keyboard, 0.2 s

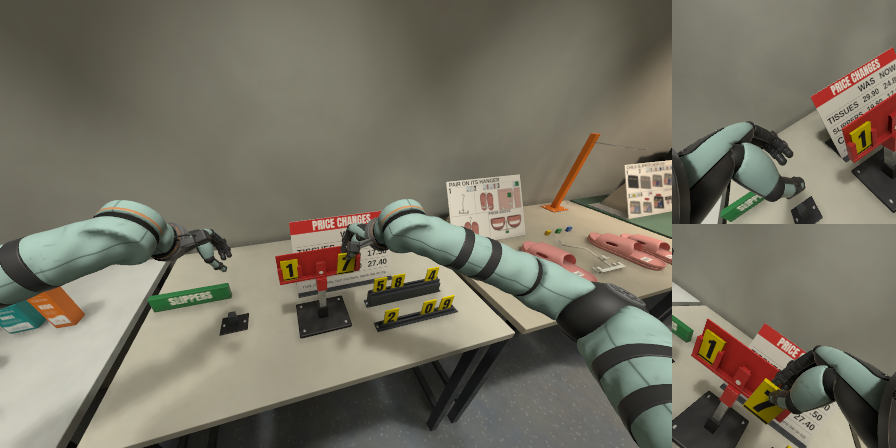R 28 341 424, -29 95 12, -24 -19 95, 0, tips 13 33 105, 21 46 106, 6 45 106. L -247 325 381, 31 94 15, 25 7 -97, 26, tips 13 -20 105, 20 -59 105, 5 -58 105. Base. Camera 627, 0 52 86, 100 0 0

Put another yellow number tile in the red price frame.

R> a39 r18 s2 x1 L> x1
